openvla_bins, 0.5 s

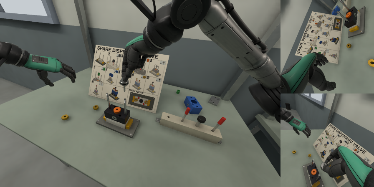R -49 -56 305, -39 77 50, -32 -62 71, 0, tips 15 37 124, 16 57 125, 6 45 63, -10 43 56, -22 42 51. L -364 -55 440, -17 52 84, -89 29 -36, 70, tips 15 -5 125, 21 -89 126, 4 -89 125, -12 -90 122, -28 -91 109. Base. Head -16 22. Camera 376, 7 -81 -59

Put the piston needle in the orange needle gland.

103 170 156 127 152 146 0 128 128 128 128 128 128 128 128 128 128 128 128 128 128 128 128 128 128 128 128 128 185 128 128 128 128 128 128 128 128 128 128 128 128 128 128 128 128 128 128 128 128
